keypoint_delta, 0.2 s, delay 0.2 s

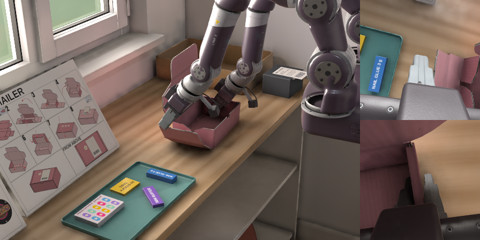R 98 852 1831, -48 82 31, 45 -7 89, 16. L -58 747 1524, -51 82 26, 45 0 89, 0. Base. Camera 877, -1 44 90, 100 2 0

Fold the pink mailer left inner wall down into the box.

R501503500500498506496498498 L507526510500500499500499499 B500500500
